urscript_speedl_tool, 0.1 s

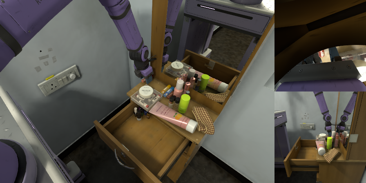R 28 606 666, 19 97 15, 62 0 -78, 44. Camera 1316, -2 73 68, 100 3 0

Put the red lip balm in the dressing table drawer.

speedl(in_tool([0.000, 0.000, 0.000, 0.00, 0.00, 0.00]), a=5)
rq_move(221)
